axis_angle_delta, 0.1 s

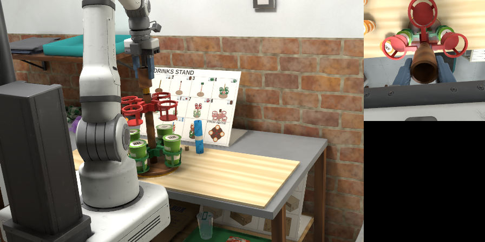R 494 197 346, 0 0 -100, 5 -100 0, 43. Camera -749 -794 714, 78 54 -32, 54 -84 -8

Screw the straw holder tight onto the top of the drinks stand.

position: 0.0 0.0 0.0; rotation: 0.00 0.00 -1.00 12.0; gripper: 3.8
